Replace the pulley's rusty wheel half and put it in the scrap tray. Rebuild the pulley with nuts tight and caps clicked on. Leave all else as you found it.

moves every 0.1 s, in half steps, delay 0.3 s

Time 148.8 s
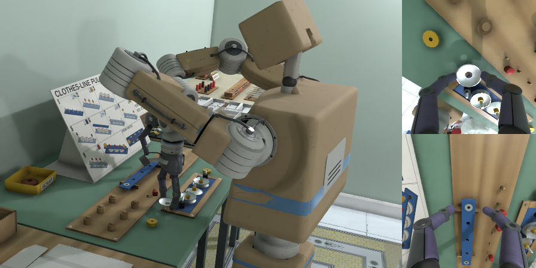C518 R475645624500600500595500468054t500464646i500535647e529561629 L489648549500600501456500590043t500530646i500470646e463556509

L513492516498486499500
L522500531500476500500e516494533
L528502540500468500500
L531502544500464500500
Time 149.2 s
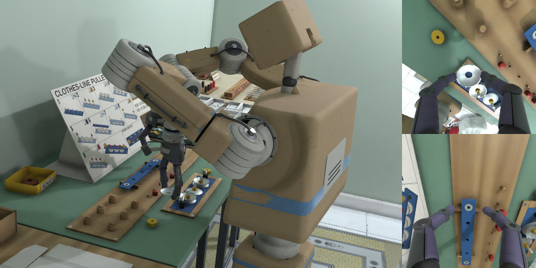C518 R475645624500600500595500468054t500464646i500535647e529561629 L490642550500600501452500588043t500530646i500470646e465551506

L533502545500464500500
L534502547502462501500
L534500547502462501500
L532500546500462500500
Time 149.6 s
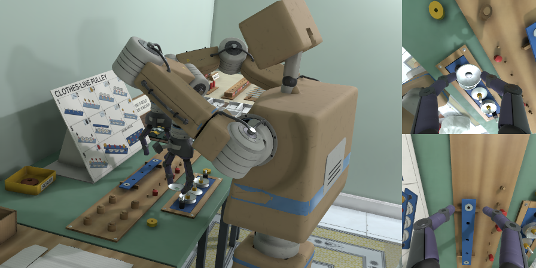C518 R475645624500600500595500468054t500464646i500535647e529561629 L495642558500600500433500574043t500530646i500470646e469551515

L532502546500462500500
L531504544503464499500
L528504540502468501500
L521504528502476501500
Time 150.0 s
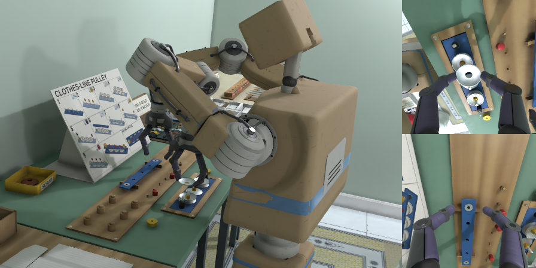C518 R475645624500600500595500468054t500464646i500535647e529561629 L502641569500600499415500553043t500530646i500470646e475552526

L514506517502486501500
hold
L502504501501498498500
L501502498
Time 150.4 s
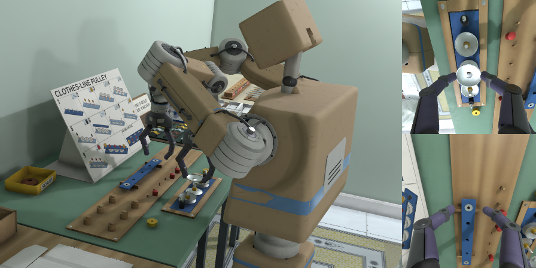C518 R475645624500600500595500468054t500464646i500535647e529561629 L507642576499600500406499534043t500530646i500470646e481554533

L501502498500500500500
hold
L501504498
L501510498
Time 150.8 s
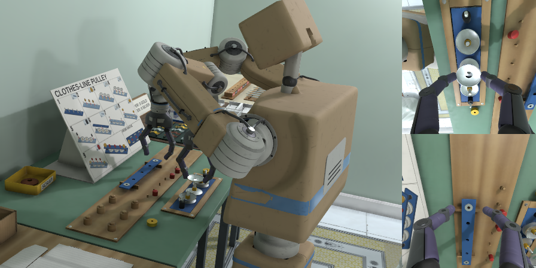C518 R475645624500600500595500468054t500464646i500535647e529561629 L507643577500600500405500532043t500530646i500470646e481555534

L501518498
L501524498
L501524498
L503518499
L503510499
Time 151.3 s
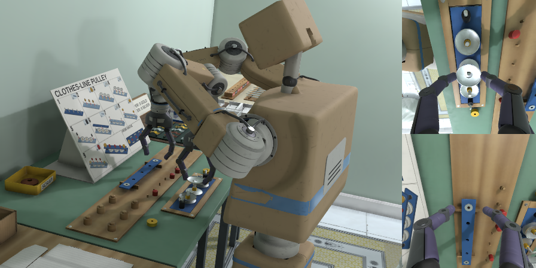C518 R475645624500600500595500468054t500464646i500535647e529561629 L507644577500600500405500532043t500530646i500470646e481556534

L501504498
hold
hold
hold
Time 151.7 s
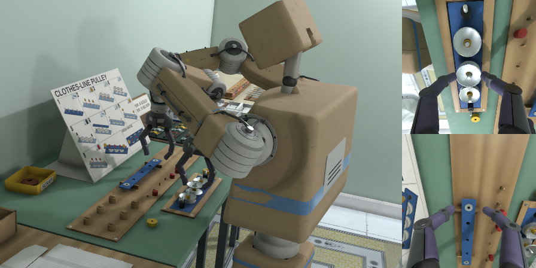C518 R475645624500600500595500468054t500464646i500535647e529561629 L507648577500600500405500532043t500530646i500470646e480559535

hold
hold
L502502496
hold
L501502498
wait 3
L501502498
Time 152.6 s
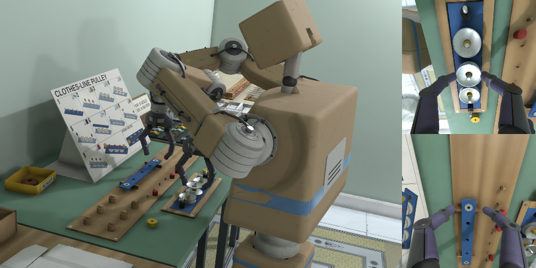C518 R475645624500600500595500468054t500464646i500535647e529561629 L507648577500600500405500532043t500530646i500470646e480559535

L501506498
L501512498
L501516498
L501514498
L501510498
hold
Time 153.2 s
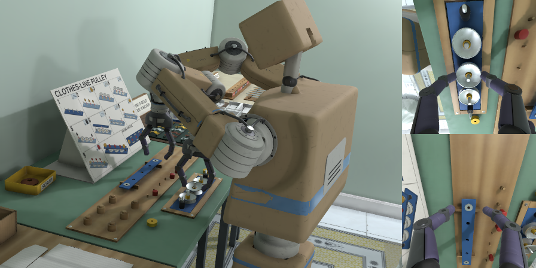C518 R475645624500600500595500468054t500464646i500535647e529561629 L507650577500600500405500532043t500530646i500470646e480559535

hold
hold
Lt500495499i500509498
Lt500500499i500501500
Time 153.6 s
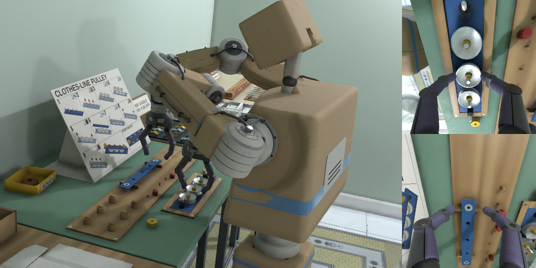C518 R475645624500600500595500468054t500464646i500535647e529561629 L507651577500600500405500532043t500530646i500470646e480561536

Lt500502500i500498500
L501502498500498500500t500504500i500496500
Lt500506500i500495500
Lt500505500
Li500498500
L503500499
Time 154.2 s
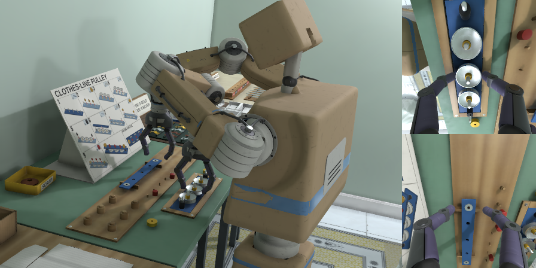C518 R475645624500600500595500468054t500464646i500535647e529561629 L507651577500600500405500531050t500533646i500466646e480561536

L503490499e504484495
L501476498
L497458497
L485448496
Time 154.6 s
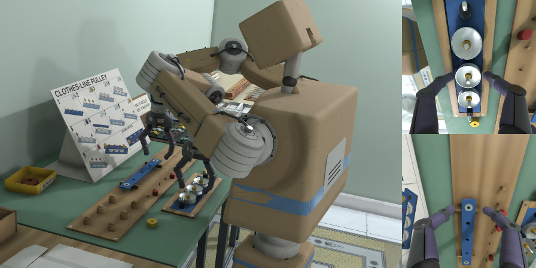C518 R475645624500600500595500468054t500464646i500535647e529561629 L507651577500600500405500531056t500537646i500464646e480561536

L457460493
L428478491
L407492489
L399498487
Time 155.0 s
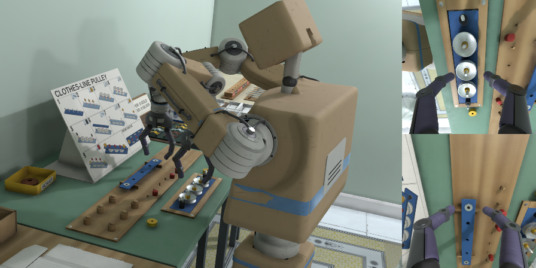C518 R475645624500600500595500468054t500464646i500535647e529561629 L504641576500600500405500531056t500537646i500464646e480555533

L397502486
L395502486
L397502486501502503500
L403504487
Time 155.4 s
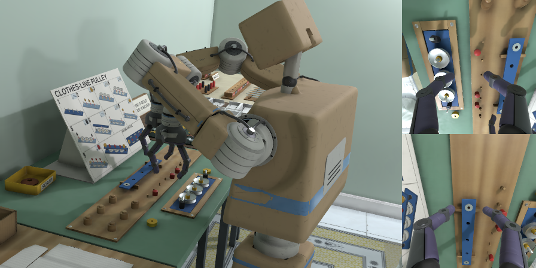C518 R475645624500600500595500468054t500464646i500535647e529561629 L484639574501600500405501531056t500537646i500464646e474553525

L423514491
L449522493
L474526495
L493522497
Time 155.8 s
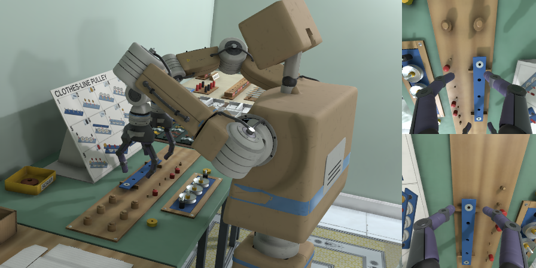C518 R475645624500600500595500468054t500464646i500535647e529561629 L462640572500600501405500532056t500537646i500464646e469554519

L503514499
hold
hold
hold
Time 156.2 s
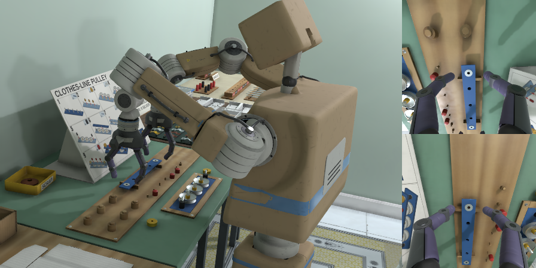C518 R475645624500600500595500468054t500464646i500535647e529561629 L457645571500600500405500532057t500537646i500464646e467558519

R503512497t500505500i500495500 L503512499t500495500i500505500
R503524497 L504522500498500499500
R503528499t500506500i500495500 L504528500t500495500i500505500
R502526501t500506500i500495500 L504526500t500495500i500505500e502508510
R503516499t500506500i500495500 L503516499t500495500i500505500
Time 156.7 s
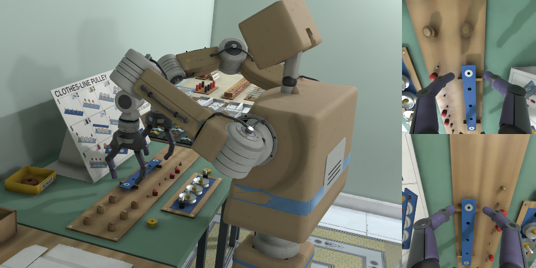C518 R475646623500600500595500468052t500465646i500534647e529561629 L457646571500600501405500532055t500536646i500465646e467559520

Rt500506500i500495500 Lt500495500i500505500
Rt500506500i500495500 L503502499t500496500i500505500
Rt500506500i500495500 Lt500496500i500505500
Rt500500499i500495500 Lt500496500i500505500
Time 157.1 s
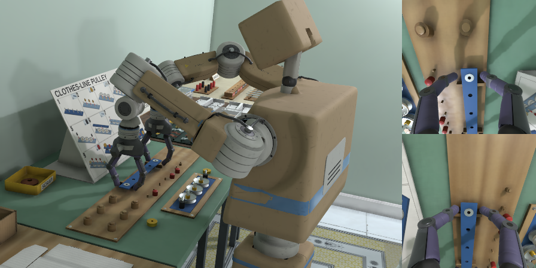C518 R474651623500600500595500468038t500473646i500528647e528564630 L457650571500600500405500532042t500529646i500471647e467560521

Rt500503499i500497499 Lt500496500i500505500
Rt500506498i500492497 Lt500501500i500505500
Rt500510497i500488496 Lt500498499i500504499
Rt500510497i500487496 Lt500494498i500508497
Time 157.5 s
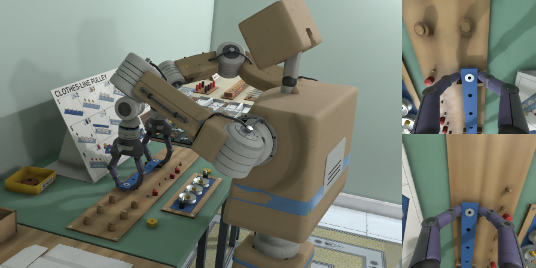C518 R474651623500600500595500468029t500478647i500524647e528564630 L457651571500600500405500532031t500524646i500477646e467561521

Ri500487496 Lt500490497i500512496
R503498499 L501498498
R504494500 L503494499i500512496
R510486496 L509486495t500491498
R519480491 L517480492
R535476484e518468514 L533474484
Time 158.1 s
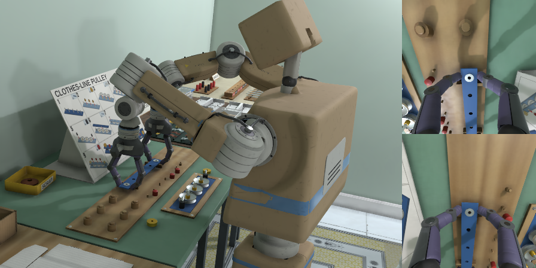C518 R474650623500600500595500468027t500479646i500523647e528564630 L457650571500600500405500532027t500523645i500479646e467560521

R550474476 L550472476
R564476468 L562474468
R571478465 L570478464500498500500
R576486465 L575486462
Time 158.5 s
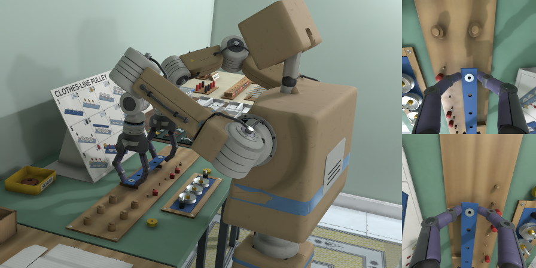C518 R479646621500600500595501468027t500479646i500523647e531559633 L462645569500600500405500532027t500523646i500479646e467557518

R576492465 L577492463
R577498463 L577496461
R575500462 L576500461e504488495
R572504463 L573504462e506490501
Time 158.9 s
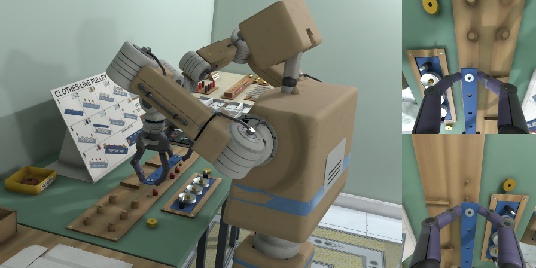C518 R494642614499600500595501468027t500479646i500523647e538553640 L477641562499600500405499531027t500522646i500479646e466553513

R566506467 L566508467e506496507
R552510474 L550514476e504502510
R538514483 L536516483
R521516492 L519516491
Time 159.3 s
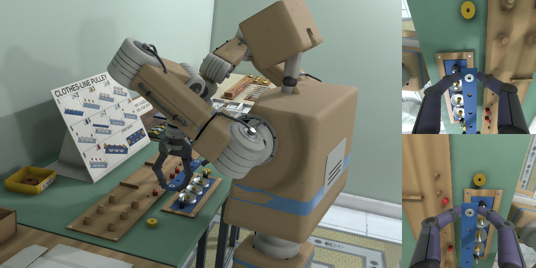C518 R510642606499600500595501468027t500479646i500523647e541552645 L493641554499600500405499531027t500522646i500479646e467551511

R508512497 L506512496
hold
L501502498
R503502499
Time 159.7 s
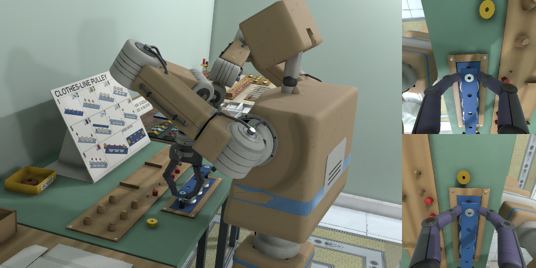C518 R516644603499600500595501468027t500479646i500523647e541552645 L499644551500600500405500531027t500522646i500479646e467552514

hold
L503502499
hold
R500502500
R497502501 L503504499
R498506499 L503506499
R500510500 L503510499
R503514499 L501514498
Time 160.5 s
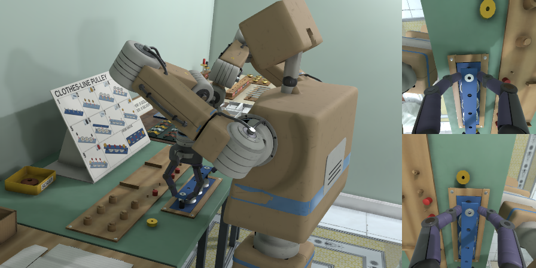C518 R516645603500600500595500468027t500479646i500523647e541553645 L499645551500600500405500531027t500522646i500479646e467553514

R503516499 L501518498
R503518499e497502497 L503518499
R503516499 L503516499
hold
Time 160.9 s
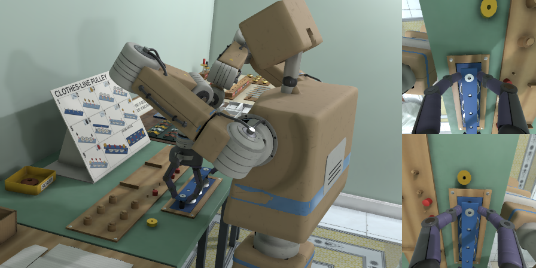C518 R516647603500600500595500468027t500479646i500523647e540554645 L499646551500600500405500531027t500522646i500479646e467554515

L501504498
hold
hold
Rt500507498i500490497 Lt500493498i500509497
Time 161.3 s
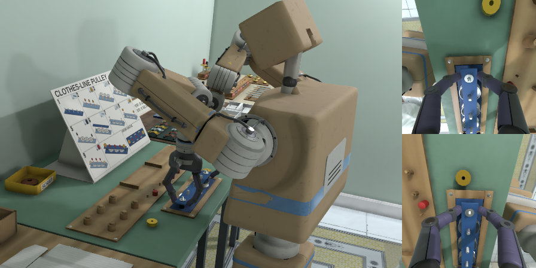C518 R516649603500600500595500468027t500479646i500523646e539555645 L499649551500600500405500531027t500522646i500479646e467556516

R500502500t500502499i500496499 Lt500498499i500503499
Rt500499500i500501500 Lt500501500i500499500
Rt500497500i500503500 Lt500503500i500497500
R503502499t500495500i500505500 Lt500505500i500495500
Rt500489500i500509500 L501502498t500509500i500491500
R504494506t500492500i500506500 L497492492t500507500i500493500
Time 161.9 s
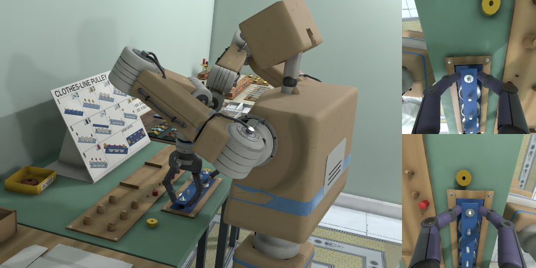C518 R516649603500600500595500468030t500478646i500524647e539555645 L499649551500600500405500531030t500524646i500477646e466556516

R506486518i500503500 L489482480t500504500
R509486545 L468484454
R511492566 L448490428
R509500560 L436498412
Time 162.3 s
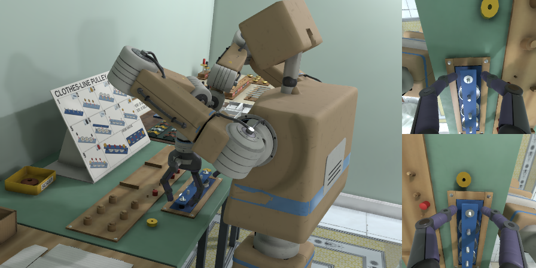C518 R516648605500600500595500468047t500468646i500531647e540555645 L498648550500600500405500531046t500532646i500469647e466556515

R507506540 L438502411e478502384
R506506518 L455506433
L472508458
L487508479
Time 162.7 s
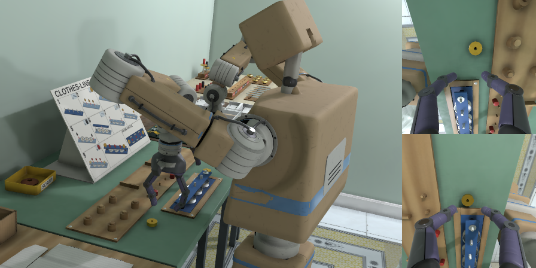C518 R517647616500600500595500468047t500468646i500532647e548554654 L486646535500600500405500531047t500532646i500468647e460555497

hold
hold
hold
hold
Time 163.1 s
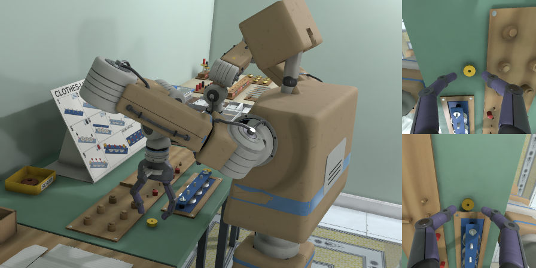C518 R518647618500600500595500468047t500468646i500532647e549555655 L481647526500600500405500531047t500532646i500468647e458557483

hold
L502502501
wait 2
R502514501t500505500i500495500 L502514501500502500500t500495500i500505500
R500526500 L502524501
R499530502t500505500i500495500 L501530498t500495500i500505500
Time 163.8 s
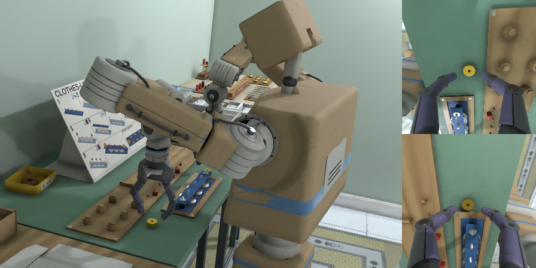C518 R518647618500600500595500468047t500468646i500532647e549555655 L481647527500600500405500531047t500532646i500468647e458557484

R500526500t500505500i500495500 L501528498t500495500i500505500
R502516501t500505500i500495500 L503516499t500495500i500505500
Rt500505500i500495500 L503506499t500495500i500505500
R503502499t500505500i500495500 Lt500495500i500505500
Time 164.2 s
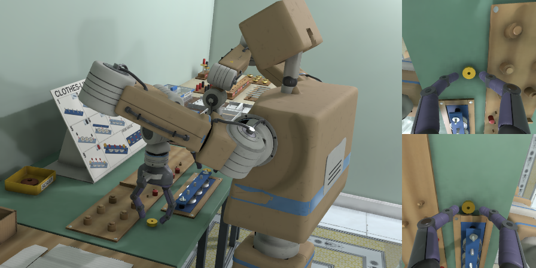C518 R518652618500600500595500468038t500473646i500527647e547558655 L481651527500600500405500532038t500527646i500473646e457560485

Rt500505500i500495500 Lt500495500i500505500
Rt500505500i500495500 Lt500495500i500505500
Rt500502499i500497499 Lt500498499i500503499
Rt500506497i500489496 Lt500494497i500510496
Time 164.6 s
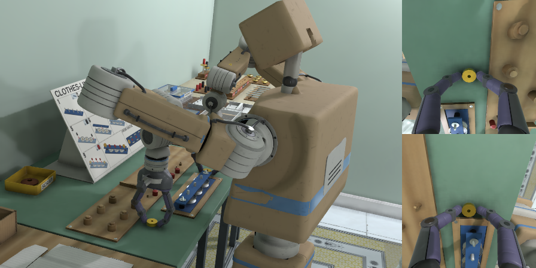C518 R518653618500600500595500468026t500479646i500522647e547559656 L481653527500600500405500532026t500521646i500479646e456561486

Rt500511495i500482493 Lt500489495i500517493
Rt500513495i500480492 Lt500487495i500519492
Ri500481493 L502500501
R503492499 L502492501i500518493
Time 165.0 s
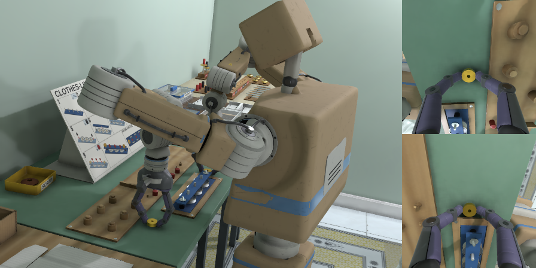C518 R518653618500600500595500468023t500481646i500520647e547559656 L481653527500600500405500532023t500519646i500480646e456561486

R501482498 L503482499499498502500
R500474500500492500500 L503472499501488503500
R503472499500482500500 L504466502500478500500
R501470492500472500500 L509466510501472498500
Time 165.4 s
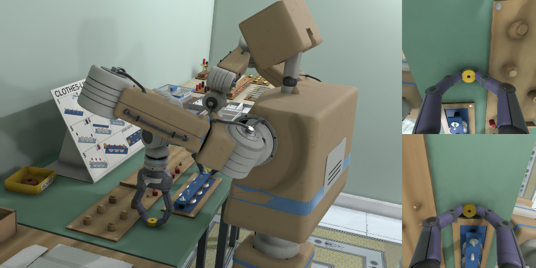C518 R518653618500600500595500468021t500482645i500519646e547558656 L481652527500600500405500532021t500519645i500481646e457561486

R500470485501468498500 L518472523500472500500
R497478471500466500500e492474473 L531482539500472500500
R497490457500466500500 L540492550500474500500
R497496451500466500500 L543498553500476500500e518484569
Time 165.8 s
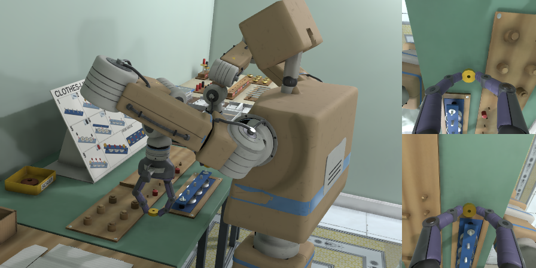C518 R518647617500600500598500480021t500482645i500519646e549554655 L481645528500600500402500519021t500519645i500481646e459556484

R497496451500466500500 L542498555500476500500e523486569
R497496455500470500500 L544498556501476498500e523490564
R498496464500470500500 L543498553503476499500
R500500480499444502500 L537498546502478501500
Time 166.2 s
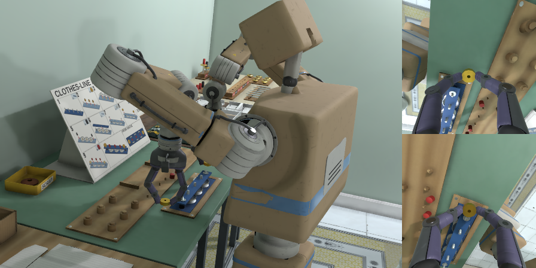C518 R516643610500600500600500505021t500482645i500519646e545550649 L489643537499600500400499499021t500519645i500481646e462552497

R502502494497414501500 L531498539500478500500
R503502499498400499500 L518500523501456498500
R501502498500398500500e505488493 L508504508503430499500
R501504498502396501500 L501506498502416501500
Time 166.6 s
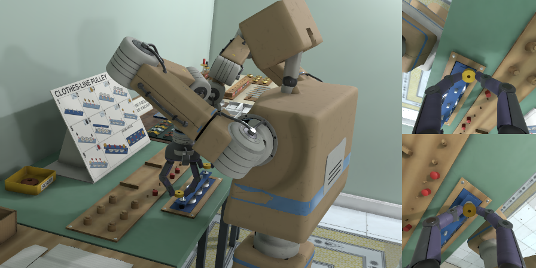C518 R516642602500600501594500535021t500482645i500519646e542549643 L497642549499600500402499481021t500519645i500481646e467550511

R502504501500396500500 L501506498502414501500
R502502501500394500500 L503506499502414501500
R503502499500396500500e505488493 L501504498500420500500e498500499
R503504499500394500500 L501502498500448500500
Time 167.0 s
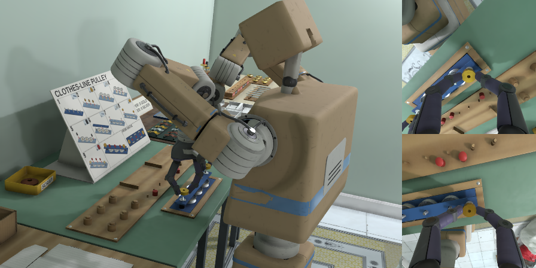C518 R516642602500600500544500590021t500482645i500519646e543547642 L499642552500600500420500440021t500519645i500481646e468552514

R503502499500404500500
R501502498500440500500 L503502499
hold
L503502499500500500500
